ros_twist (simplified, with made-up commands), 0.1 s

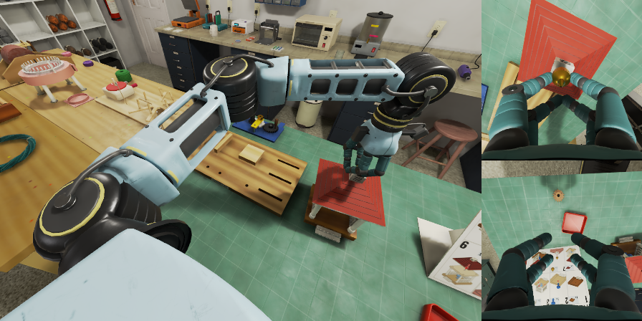R 379 -369 320, 0 0 -100, -17 99 0, 26, tips 19 -22 131, 19 21 131, -19 22 131, -19 -21 131. L 526 50 235, 0 0 -100, -74 -67 0, 19, tips 19 17 130, 19 -18 131, -19 -5 127, -19 7 127. Base. Camera 111 53 590, 49 46 -74, 68 -73 0

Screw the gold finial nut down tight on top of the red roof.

right_twist: {linear: {x: 0.000, y: 0.000, z: 0.000}, angular: {x: 0.00, y: 0.00, z: 0.00}}
right_gripper: {position: 0.026}
right_thumb: {thumb_x: 0.000, thumb_y: 0.000, thumb_z: 0.000}
right_index: {index_x: 0.000, index_y: 0.000, index_z: 0.000}
right_middle: {middle_x: 0.000, middle_y: 0.000, middle_z: 0.000}
right_ring: {ring_x: 0.000, ring_y: 0.000, ring_z: 0.000}
left_twist: {linear: {x: 0.037, y: 0.014, z: -0.001}, angular: {x: 0.00, y: 0.00, z: -1.97}}
left_gripper: {position: 0.004}
left_thumb: {thumb_x: 0.000, thumb_y: 0.000, thumb_z: 0.000}
left_index: {index_x: 0.000, index_y: 0.000, index_z: 0.000}
left_middle: {middle_x: 0.000, middle_y: 0.000, middle_z: 0.000}
left_ring: {ring_x: 0.000, ring_y: 0.000, ring_z: 0.000}
cmd_vel: {linear: {x: 0.000, y: 0.000}, angular: {z: 0.00}}
